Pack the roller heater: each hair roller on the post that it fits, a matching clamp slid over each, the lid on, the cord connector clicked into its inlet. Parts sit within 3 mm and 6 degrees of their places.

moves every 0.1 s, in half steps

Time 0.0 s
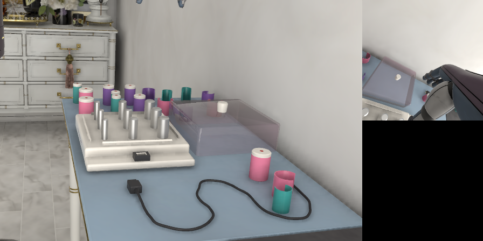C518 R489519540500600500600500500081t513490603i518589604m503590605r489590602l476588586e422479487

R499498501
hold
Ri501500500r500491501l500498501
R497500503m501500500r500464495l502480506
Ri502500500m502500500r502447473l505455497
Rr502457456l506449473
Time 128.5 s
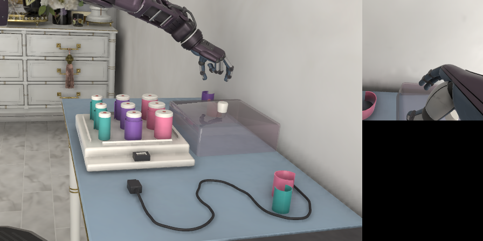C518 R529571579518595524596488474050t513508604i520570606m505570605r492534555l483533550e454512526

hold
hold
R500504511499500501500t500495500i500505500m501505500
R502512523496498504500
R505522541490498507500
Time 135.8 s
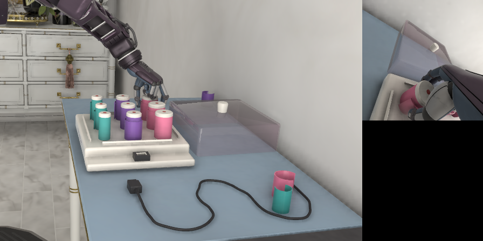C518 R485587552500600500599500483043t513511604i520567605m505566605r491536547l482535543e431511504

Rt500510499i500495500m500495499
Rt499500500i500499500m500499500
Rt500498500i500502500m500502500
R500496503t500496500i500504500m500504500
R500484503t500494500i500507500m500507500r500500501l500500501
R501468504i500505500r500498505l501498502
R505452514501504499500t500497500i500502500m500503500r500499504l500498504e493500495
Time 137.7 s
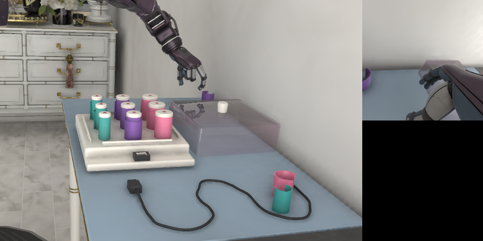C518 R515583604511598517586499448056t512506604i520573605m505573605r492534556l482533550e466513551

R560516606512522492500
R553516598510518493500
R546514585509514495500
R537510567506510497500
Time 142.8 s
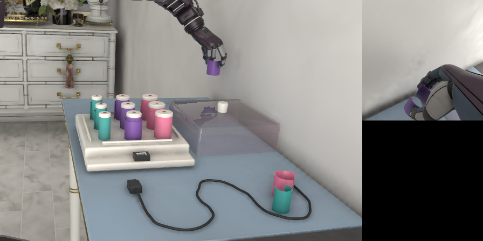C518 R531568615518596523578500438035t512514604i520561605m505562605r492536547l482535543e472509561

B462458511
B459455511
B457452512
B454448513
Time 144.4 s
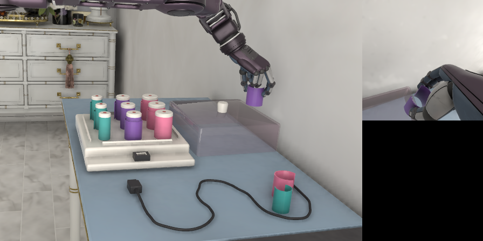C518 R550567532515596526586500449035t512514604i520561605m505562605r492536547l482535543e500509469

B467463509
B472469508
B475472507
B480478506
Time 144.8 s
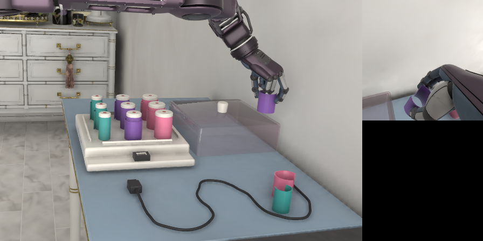C518 R555567518514596526587500451035t512514604i520561605m505562605r492536547l482535543e506509455

B485483504
B489488503
hold
hold
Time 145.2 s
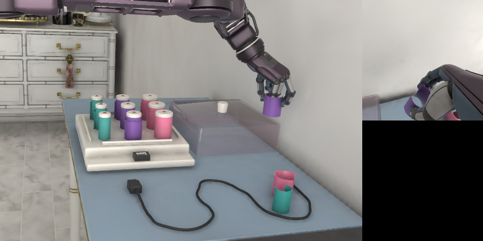C518 R557567512514596526588500452035t512514604i520561605m505562605r492536547l482535543e509509449

hold
hold
hold
hold
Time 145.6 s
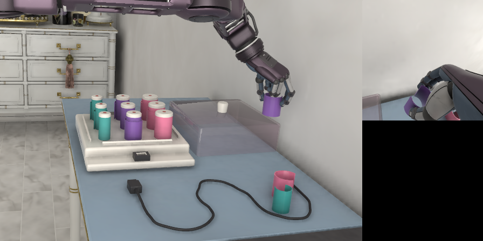C518 R557567512514596526588500453035t512514604i520561605m505562605r492536547l482535543e509509449

hold
hold
R486498502500496500500
R470498506500490500500
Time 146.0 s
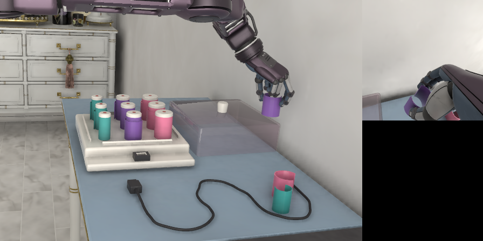C518 R557568512513596526588500453035t512514604i520561605m505562605r492536547l482535543e509509449

R449496509500482500500
R429496511500472500500
R409496516500460500500
R396498520500450500500
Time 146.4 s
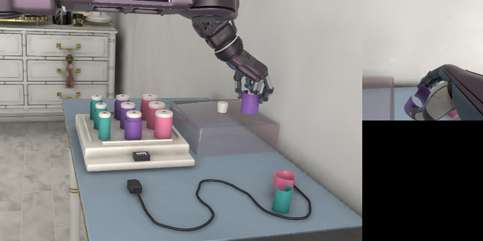C518 R542567515508596528596500472035t512514604i520561605m505562605r492536547l482535543e510508444

R389496524500440500500e502476473
R387496522500436500500e504474475
R392496521500434500500e502480482
R393500520500434503500e504502478
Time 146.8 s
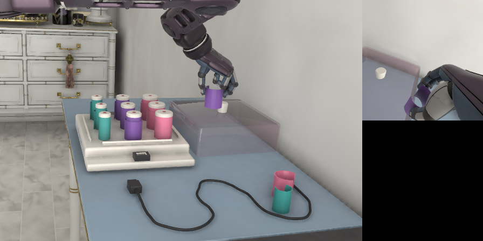C518 R522567520497596529599499513035t512514604i520561605m505562605r492536547l482535543e511505440

R397498521500434503500
R396498523499434501500
R394498524500434500500
R389500524500434500500
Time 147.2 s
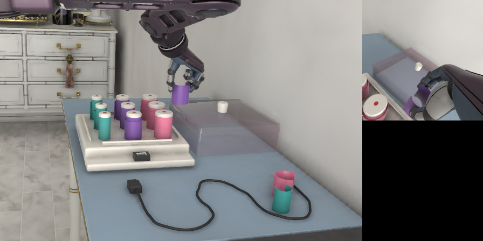C518 R502567524485596525585500553035t512514604i520561605m505562605r492536547l482535543e511506439

R387500525501436501500e496492520
R387502525500440500500
R396504523500450500500
R409506519500460500500
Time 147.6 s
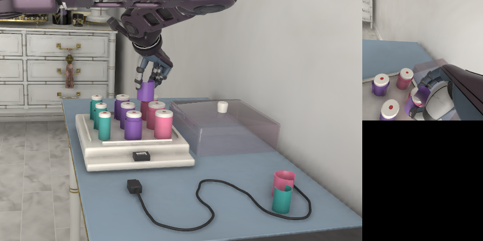C518 R481567528477596517560500580035t512514604i520561605m505562605r492536547l482535543e510505444

R432508514501472501500
R450510511501480501500
R472508505
R489502502500496500500
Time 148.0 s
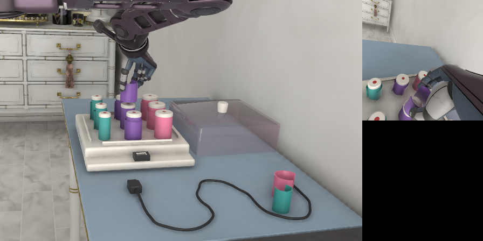C518 R473569530475596515550500586035t512514604i520561605m505562605r492536547l482535543e509506449

hold
hold
hold
R497506500497500500500
R497516503
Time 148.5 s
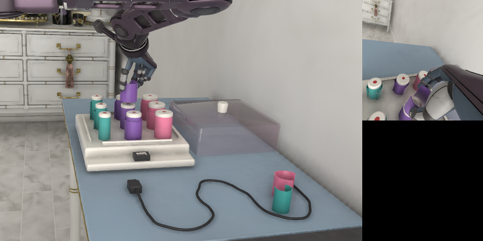C518 R473570530475596514550500587035t512514604i520561605m505562605r492536547l482535543e508506449

R497536503
R497552503e497522514
R496572498
R497580497
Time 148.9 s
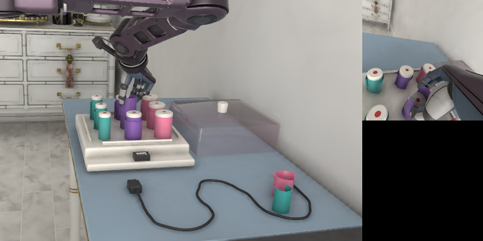C518 R473580530475596514550501587035t512514604i520561605m505562605r492536547l482535543e508510452

R497564497
R499538499
R497514500
hold
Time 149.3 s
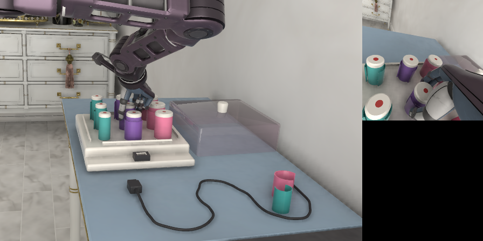C518 R473587530475596514550501587035t512514604i520561605m505562605r492536547l482535543e507516453

hold
Rt501515498i500493499m500493499
R497498500t500505500i500498500m500498500
Rt500499500i500501500m500501500
R497498500t500497500i499503500m500503500
R497486500t500495500i500505500m500505500
R500470497t500495500i500508500m500506500r500500503l501498502
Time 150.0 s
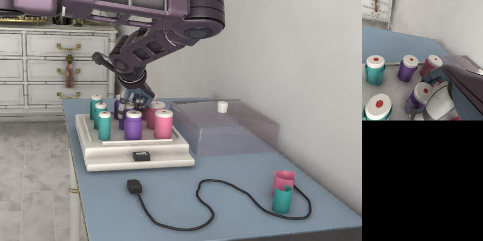C518 R473587530475596514550501587042t512511605i520564606m505565605r492536547l482535543e507516453

R509448492499502499500t501497500i500505500r500499503l500499502
R521438478497504497500t501500500r500500504l500499505
R546444455497508497500r500500503l500500503
R569462431496512496500r500500503
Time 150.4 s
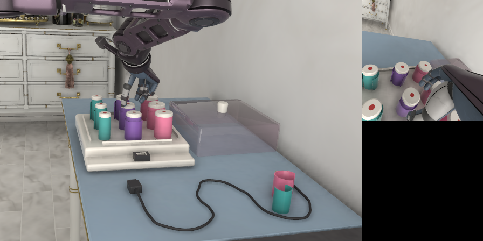C518 R476578528476596513551501586049t513508605i520569606m505570605r492535551l482534547e509510447

R586482413493516495500l500500501
R590494409492518494500r500500502l500500501
R590500412493520493500l500500501
R588504413492522491500l500500501
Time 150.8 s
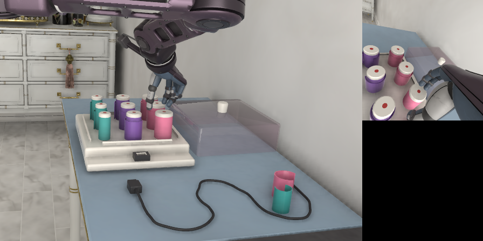C518 R494574510481597512562502579048t513509605i520569606m505570605r492535554l482534548e512509426

R590508412492522491500r500499501
R587510411490522493500r500499502l501499502
R590510412490524493500l501499501e485504416
R588512413492524491500
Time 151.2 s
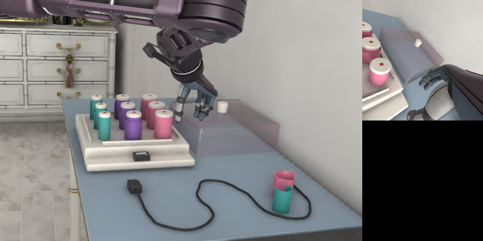C518 R511576493487599509573503569048t513509605i520569606m505570605r492534556l482533550e509511409

R591512413492524491500
R588514413492522491500
R590514414492522491500e475512444
R590518412490520493500e476514451
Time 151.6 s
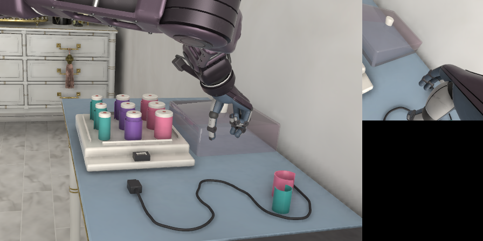C518 R527578478493600506581502558048t513509605i520569606m505570605r492534556l482533550e505512396

R588518413492520494500e478512458
R588518416493518493500e482508465
R579518424495516494500e487506477
R569520433495512494500e491504484
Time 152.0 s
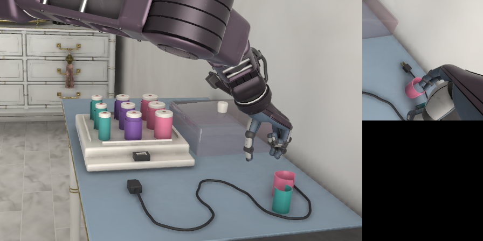C518 R544582462497600502588501548048t513509605i520569606m505570605r492534556l482533550e502514390

R553520448496510496500
R535520465
R518512484497504497500
R506504495
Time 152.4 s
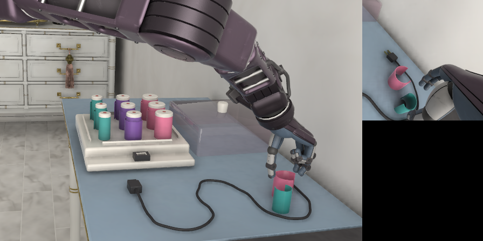C518 R554586452499600500590500543048t513509605i520569606m505570605r492534556l482533550e501514389

hold
hold
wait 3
R498500504
hold
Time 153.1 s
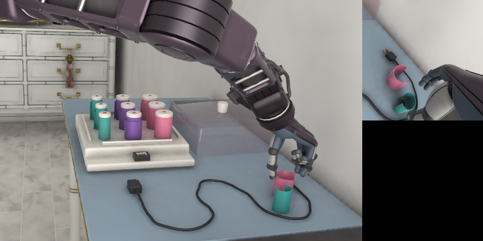C518 R554586452500600499591500542048t513509605i520569606m505570605r492534556l482533550e501514389

hold
hold
R496524501503500500500t500505500i500496500m500495500
R496546501
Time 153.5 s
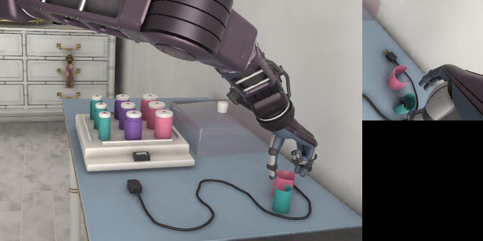C518 R554587452500600500591500542047t513510605i520569606m505569605r492534556l482533550e502514390

R497556503t500505500i500495500m500495500
R498546504t500504500i500495500m500495500
R499528501t500504500i500495500m500495500
R497512500t500504500i500494500m500495500
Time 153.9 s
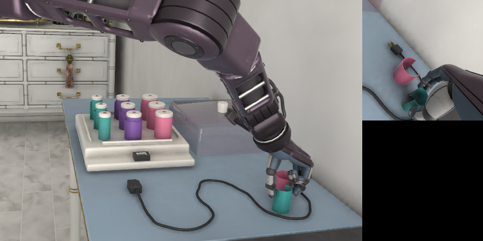C518 R554596452500600500591500542036t513515605i520563606m505563605r492534556l482533550e504514395

Rt500505500i500494500m500495500
Rt500505500i500494500m500495500
Rt500502499i500498499m500499499
R499498501t500509498i500496499m500497498r500500499l500500499
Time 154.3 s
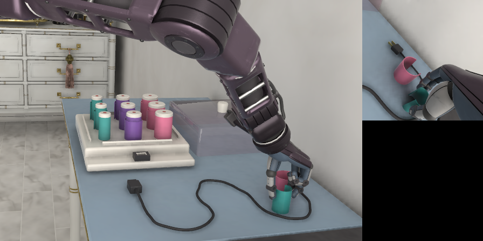C518 R554597452500600501591500542030t513517605i520558606m505558606r492534556l482533550e504514395

R496488501500498500500t501517496i499493498m500494497r500500497l500500498
R490474507500496500500t502520495i499491498m500492497e495494486
R470460517500488500500l501500498e491494478
R448456529500480500500i499490497m500491497r500500498l501500498e491492476
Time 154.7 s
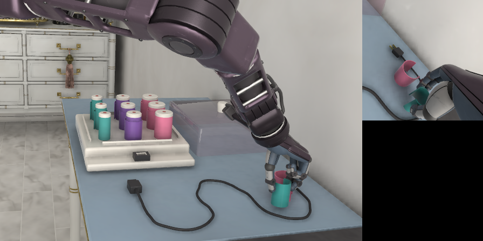C518 R552593454500600501589500545027t513519604i520558606m505559605r492534553l482533548e503513393

R425456545500470500500r500500498
R409460554500464500500r500500498l500500498
R403462560500458500500
R404468556500458500500r499500498l500500498
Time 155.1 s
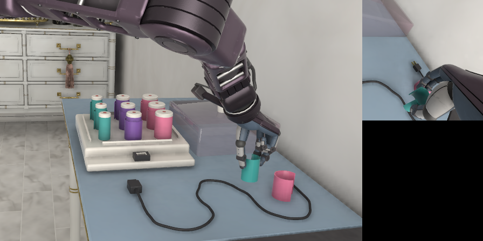C518 R537585463500600501577499563027t513519604i521557605m505558605r492534551l483533546e501512389

R410472553500456500500
R414474552500456500500r500500498l500501498
R416476550500456500500
R416478550501456501500
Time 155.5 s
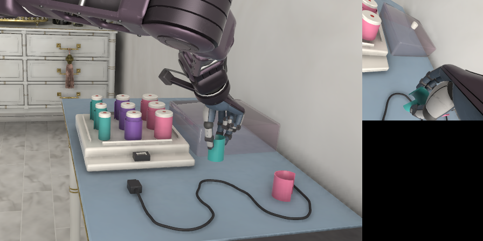C518 R521580472501600500557499582027t513519604i521557605m505558605r492534549l482534544e502511390

R417478549500458503500r500501499l500501499
R420478549499458501500
R420478549500456500500
R419480548500456500500
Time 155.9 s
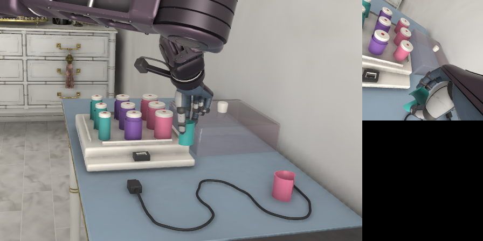C518 R506576481500600500532500595027t513519604i521557605m505558605r492535548l482535543e505511395

R417480549500456500500t503518495r499501499
R416480550500458500500
R413480553501458501500
R410480553501458501500e523494572
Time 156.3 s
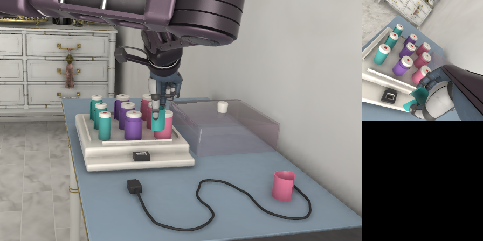C518 R490572491500600500504500600027t514519604i521558605m505558605r491535547l482535543e508512405

R403478557500456500500e521488584
R401478558500458500500e517486596
R404484556500462500500
R415488549500470500500
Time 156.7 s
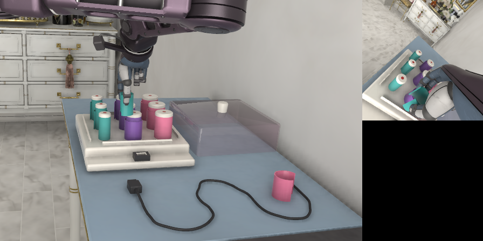C518 R474569500500600500480500598027t514519604i521558605m505558605r491535547l482535543e511510423

R432496538500478500500
R451502526500486500500
R474502516501492501500
R490500507
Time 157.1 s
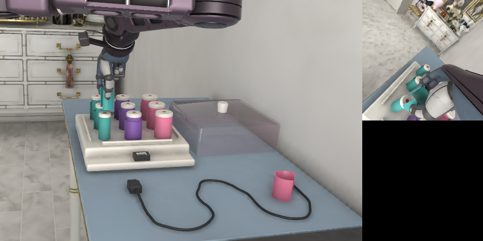C518 R463568507500600500466500594027t514519604i521558605m505558605r491535547l482535543e511510434

Rt500518495i498490497r500501500
hold
hold
R497500500
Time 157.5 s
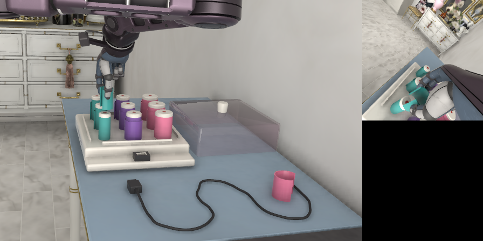C518 R462568507500600501466499594027t513519604i520558605m505558605r491536547l482535543e511510434

R497502500
R496508501497500500500
R496518501
R497536503
